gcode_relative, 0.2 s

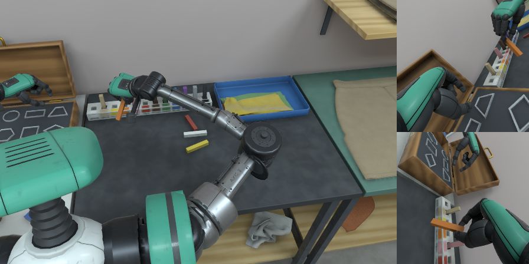R 653 -108 918, 51 1 -86, 44 85 28, 2, tips 17 34 125, 16 58 126, 7 44 67, -10 42 60, -21 40 54. L 695 143 926, 31 -36 -88, -57 67 -47, 12, tips 15 -28 125, 16 -67 126, 6 -43 74, -10 -40 66, -22 -39 59. Base. Camera -183 -200 1593, 69 -13 -72, -18 -98 1

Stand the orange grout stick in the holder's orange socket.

T1 G91 G1 X6.0 Y2.9 Z2.5 A-4.2 B-5.0 C4.0 S0.0
T2 G91 G1 X0.0 Y0.0 Z0.0 A0.0 B0.0 C0.0 S12.0
